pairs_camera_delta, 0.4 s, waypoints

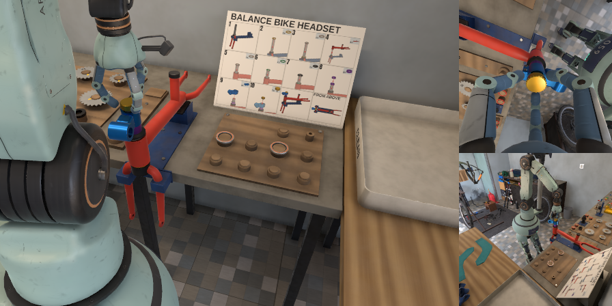R -213 -111 696, -3 75 66, -41 59 -70, 43, tips 0 -30 146, 25 15 146, -26 15 146. Base. Camera 598, 4 -75 -66

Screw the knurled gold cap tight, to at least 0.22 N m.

position x=+0 y=+0 z=+0 rotation rx=+0.6 ry=-12.9 rz=-11.3 grip=-9 thumb thumb_x=+0 thumb_y=+5 thumb_z=+0 index index_x=-3 index_y=-2 index_z=+0 middle middle_x=+4 middle_y=-2 middle_z=+0
